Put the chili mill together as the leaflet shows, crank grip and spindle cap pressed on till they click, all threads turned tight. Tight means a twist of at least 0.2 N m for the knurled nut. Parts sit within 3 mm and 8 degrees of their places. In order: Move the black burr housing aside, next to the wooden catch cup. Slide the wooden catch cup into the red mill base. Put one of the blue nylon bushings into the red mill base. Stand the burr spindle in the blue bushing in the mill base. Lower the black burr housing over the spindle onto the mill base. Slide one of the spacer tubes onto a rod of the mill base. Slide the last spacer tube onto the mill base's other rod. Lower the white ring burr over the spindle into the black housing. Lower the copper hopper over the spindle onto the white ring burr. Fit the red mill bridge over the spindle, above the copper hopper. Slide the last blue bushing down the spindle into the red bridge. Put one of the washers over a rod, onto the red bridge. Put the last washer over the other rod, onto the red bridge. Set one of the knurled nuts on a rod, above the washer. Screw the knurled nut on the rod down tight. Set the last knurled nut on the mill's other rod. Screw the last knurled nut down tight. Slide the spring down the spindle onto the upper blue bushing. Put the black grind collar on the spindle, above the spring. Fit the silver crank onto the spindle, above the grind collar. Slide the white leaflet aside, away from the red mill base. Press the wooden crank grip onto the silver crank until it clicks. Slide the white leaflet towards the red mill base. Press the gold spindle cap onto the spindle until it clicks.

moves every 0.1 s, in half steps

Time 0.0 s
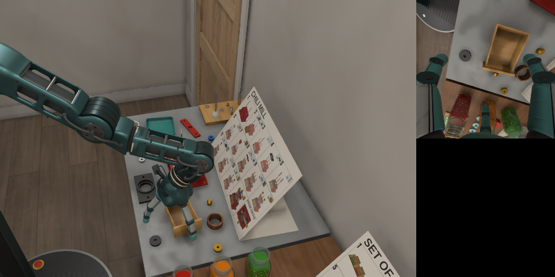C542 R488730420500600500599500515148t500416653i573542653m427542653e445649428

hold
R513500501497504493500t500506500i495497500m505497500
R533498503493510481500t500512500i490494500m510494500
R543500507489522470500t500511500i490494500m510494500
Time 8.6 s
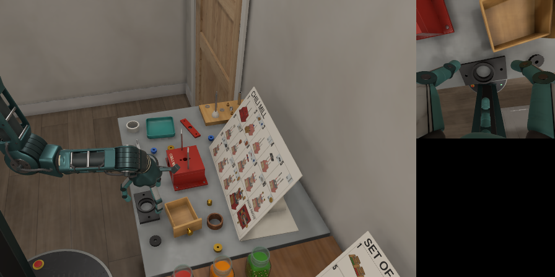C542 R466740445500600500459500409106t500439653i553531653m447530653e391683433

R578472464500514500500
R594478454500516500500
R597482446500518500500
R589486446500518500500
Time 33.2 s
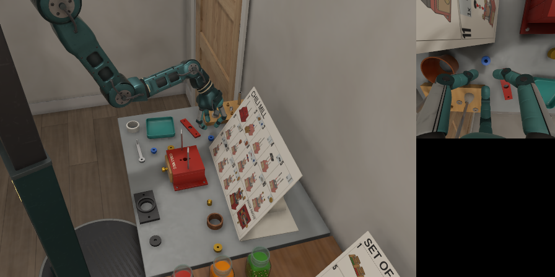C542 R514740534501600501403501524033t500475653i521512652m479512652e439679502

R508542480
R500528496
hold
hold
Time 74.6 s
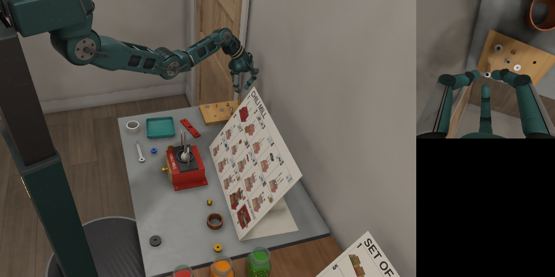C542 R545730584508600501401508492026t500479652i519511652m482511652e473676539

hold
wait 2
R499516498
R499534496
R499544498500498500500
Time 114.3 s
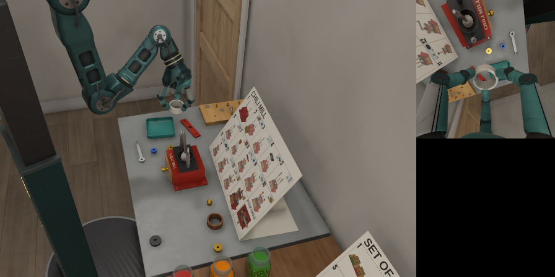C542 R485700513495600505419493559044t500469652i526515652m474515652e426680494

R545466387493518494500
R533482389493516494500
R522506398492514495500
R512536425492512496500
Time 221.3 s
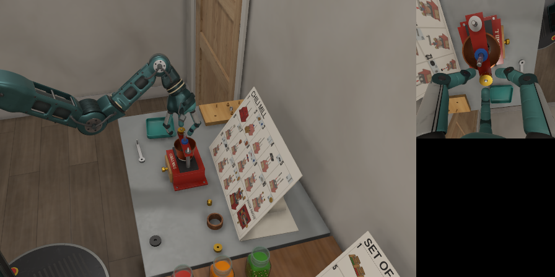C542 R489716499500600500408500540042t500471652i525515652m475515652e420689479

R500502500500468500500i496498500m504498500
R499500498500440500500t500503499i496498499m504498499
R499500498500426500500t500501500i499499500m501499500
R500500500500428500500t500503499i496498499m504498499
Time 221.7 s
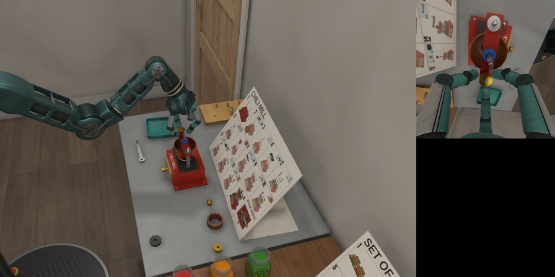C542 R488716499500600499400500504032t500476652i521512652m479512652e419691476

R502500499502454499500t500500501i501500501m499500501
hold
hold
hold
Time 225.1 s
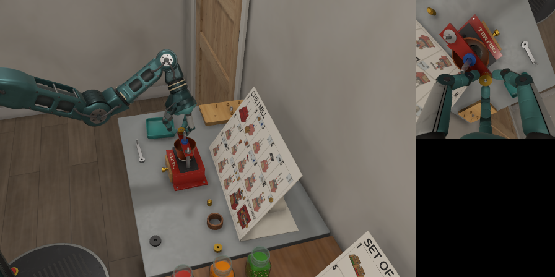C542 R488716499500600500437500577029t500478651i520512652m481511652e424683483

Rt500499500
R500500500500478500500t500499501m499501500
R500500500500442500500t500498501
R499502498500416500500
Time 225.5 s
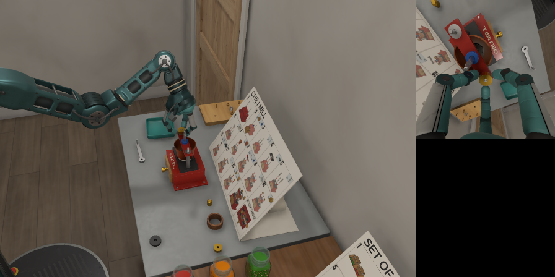C542 R489716499500600500423500563031t500476652i521512652m480512652e422686482

R499500498500408500500t500499501m499501501
R499500498500406500500
R501500497500406500500
R502500499502428499500
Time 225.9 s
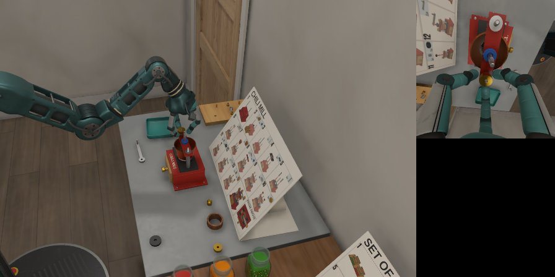C542 R488716499500600499400499499032t500475653i521512652m478513653e419692476

R500500500502466499500
R500500500
R500500500500500500500
hold
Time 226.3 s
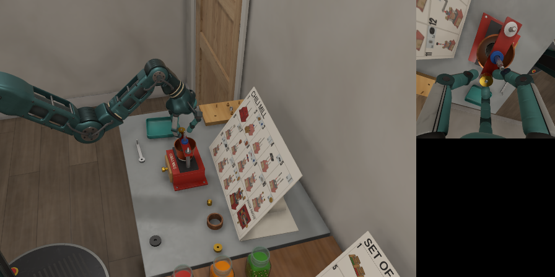C542 R489716499500600500401500484032t500475653i521512652m478513653e419692474

R500500500500500500500t500505500i496498500m505497500
hold
Rt500506500i496498500m505497500
Rt500506500i498499500m505497500
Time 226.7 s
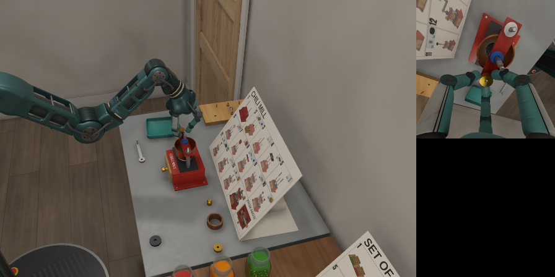C542 R489716499500600500401500484024t500481653i518511653m482510653e419692474

Rt500505500i501500500m501499499
Rt500505497i493496497m508496496
Rt500513493i481489490m518490489
Rt500517490i476486486m523487486
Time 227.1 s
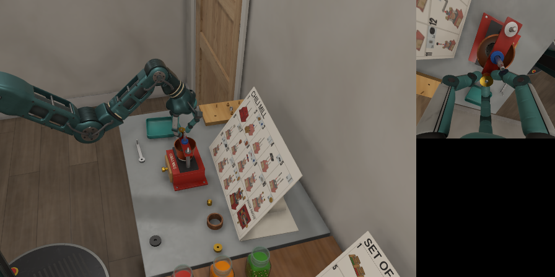C542 R489716499500600500401500484020t500483652i517510652m484509652e419692474

R497498499500516500500
R497498499500544500500m523487486
R498498501500564500500t500519490i475486484m525486484
R498498501500570500500t500521488i472484481m528484481
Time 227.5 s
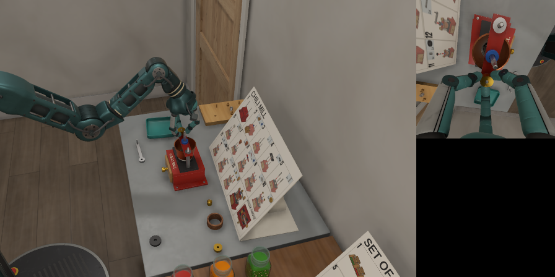C542 R489716499500600500401500511019t500484652i517510652m484509652e419691476

R496498501500572500500t500522487i470483479m530483479
R498498501500572500500m529484479
R498498501498572501500m529484480
R498498501498574501500m529484480
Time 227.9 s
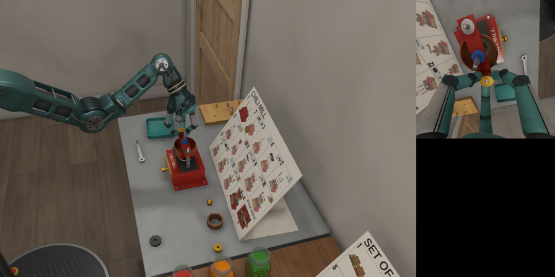C542 R489716499500600500418500558019t500484651i517510652m485509652e422686481

R496498501499560498500
R497498503499530498500
hold
R498498501
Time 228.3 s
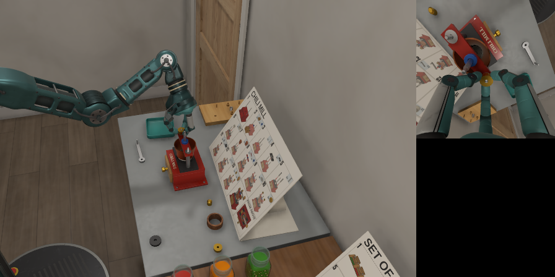C542 R489716499500600500436500577019t500484652i517510652m485509652e424683483

hold
Rt500512494i484491491m515492491
Rt500499500i499500500m501500500
Ri501500500m499500500
Rt500499500i501501500m499501500
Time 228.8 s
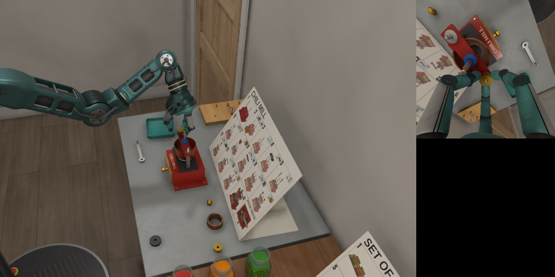C542 R489716499500600500436500577022t500481652i518510653m484509653e424683483

Rt500499499i502501499m499501499
Rt500499499m498501499
Rt500497500i503502500m497502500
R500500500t500497500i502501500
Rt500498500m498501500
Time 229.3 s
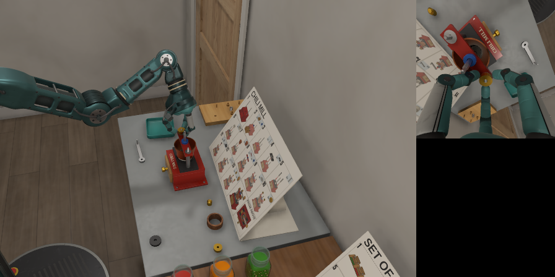C542 R489716499500600500436500577030t500477652i521512652m481511652e424683483

Rt500499500m498501500
R500500500500480500500t500499500
R500500500500442500500t500499501
R499500498500416500500
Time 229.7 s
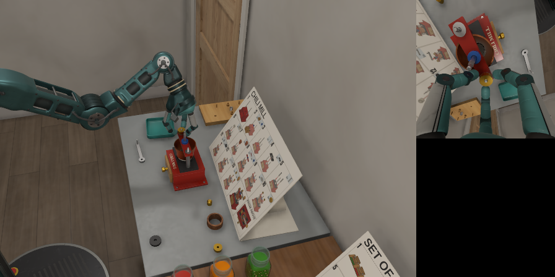C542 R489716499500600500418500557032t500476652i521512652m479512652e422686482

R499500498500408500500i501500501
R500500500500406500500
R500500500500406500500
R500500500502428499500t500499500
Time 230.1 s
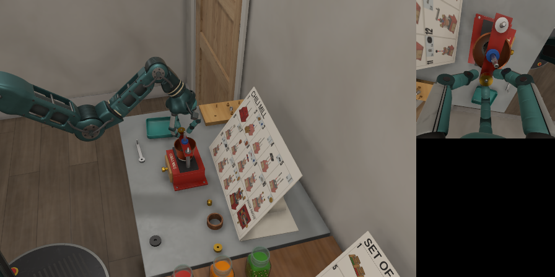C542 R489716499500600499400500492032t500476653i522513653m479512652e419692476

R499500498502466499500
hold
R500500500500500500500
hold
Rt500506500i495497500m503498501
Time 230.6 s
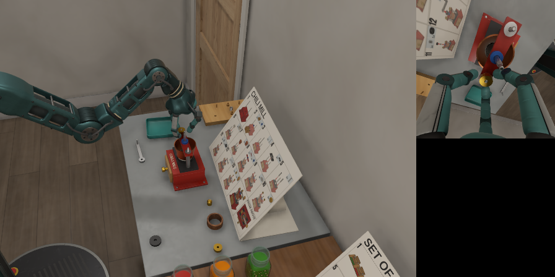C542 R489716499500600500401500484033t500475653i522512653m479512652e419692474

hold
Rt500506500i495497500m504498500
Rt500506500i495497500m505497500
Rt500503500i499499500m505497500
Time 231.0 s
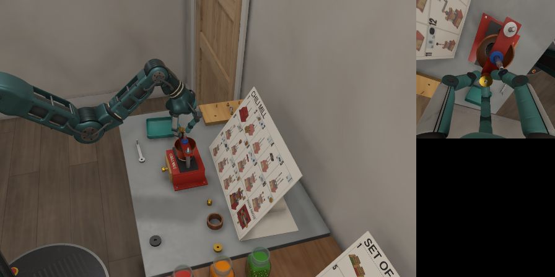C542 R489716499500600500401500484022t500482653i517510654m483510653e419692474

Rt500505498i493496497m506497498
Rt500514493i481489489m517490490
Rt500519490i476486484m522487485
R500500500500514500500t500518490
R500500500500542500500t500518490i476486485m522487486
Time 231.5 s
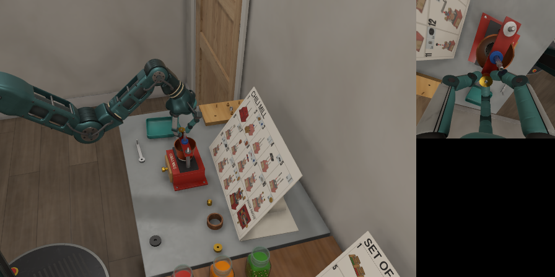C542 R489716499500600500401500488019t500483652i516509652m484509652e419692474

R500498500500564500500t500521488i474485482m525486483
R498498501500572500500t500523487i471483479m528484480
R496498501500572500500i469482478m529483479
R499498503500572500500
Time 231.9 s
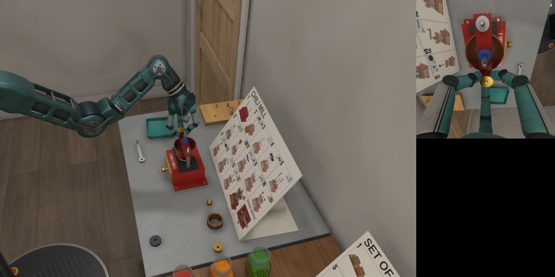C542 R489716499500600500407500536019t500484652i516509652m484509652e420689479

R499498503498572501500t500523487
R498498501498572501500
R495498504500558500500
R496498508499530498500t500519488
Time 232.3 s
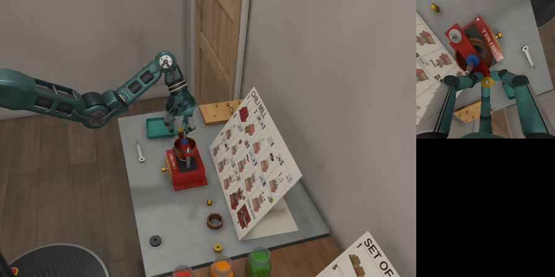C542 R489716498500600500434500575018t500485651i516509653m483510652e423684483

Rt500521488m531483478
Rm530484479
R499500503
Rt500512494i483491491m516491491
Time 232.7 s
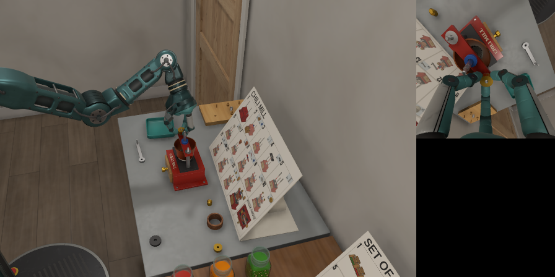C542 R489716499500600499436501577019t500484652i516509653m484509652e424683483

Rt500499500i499500500m501500500
Ri501500500m499500500
Rt500499500i501501500m499501500
Rt500499499i501501499m498501499
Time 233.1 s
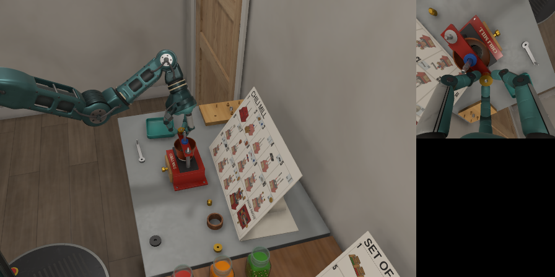C542 R489716499500600500436501577024t500481652i519511653m483510652e424683483

Rt500499499i502501499m498501499
Rt500495499i504502499m496502500
Rt500494500i503502500
Rt500496501
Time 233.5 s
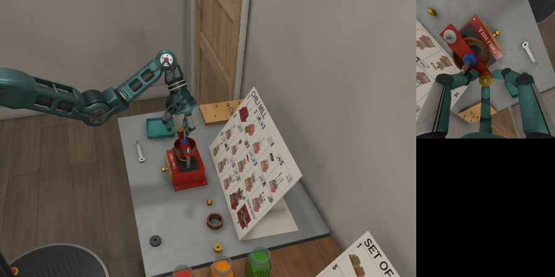C542 R489716499500600500437501577032t500475652i522512652m480512652e424683483

Rt500499501
R500500500500480500500
R500500500501442502500
R499500498501416502500
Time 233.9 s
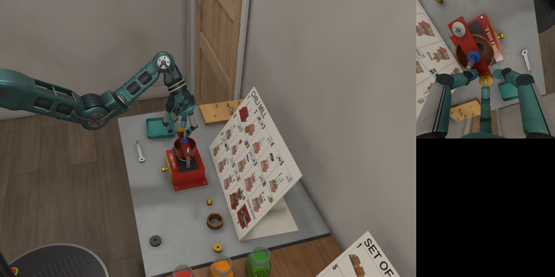C542 R489716499499600500418500557033t500475652i522513652m479512652e422686482

R499498498500408500500
R500500500502406499500
R500500500502406499500
R502500499499428498500
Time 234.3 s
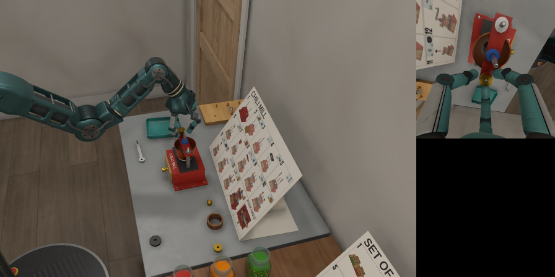C542 R489716499500600500400500492033t500475652i522513652m479512652e419692475

R501500497499464498500
hold
hold
hold
Rt500505500i496498500m504498500
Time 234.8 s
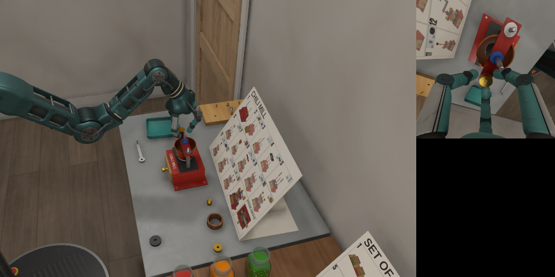C542 R489716499501600499401500483033t500475652i522513652m479512652e419692474

hold
Rt500505500i496497500m504498500
Rt500505500i496497500m504498500
Rt500505500i496497500m500500501
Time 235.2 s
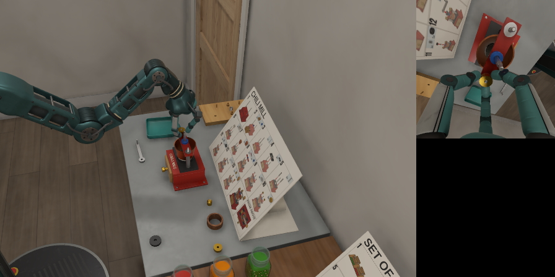C542 R489716499500600500401500484023t500481653i518510653m482510653e419692474

Rt500501499i498499499m502499499
Rt500509495i487493493m513492493
Rt500517491i479488487m522487487
R501500502500516500500t500517491i479488487m522487487
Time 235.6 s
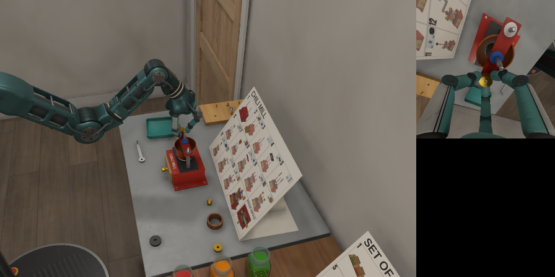C542 R489716499500600500401500485019t500483652i516509652m484509652e419693474

R500498500500544500500m521488487
R500498500500564500500t500517491i478487486m522487486
R498498501500570500500t500520489i475486483m525486483
R496498501500572500500t500521488i472484480m528484480
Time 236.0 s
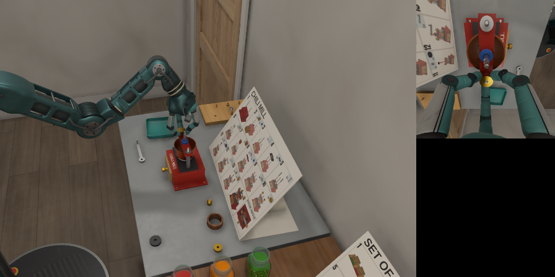C542 R489716499500600500405500530019t500483651i516509652m484509652e420690478

R498498501500572500500t500522488i471484480m528484480
R498498501500572500500
R499498503500572500500
R497498503498556501500
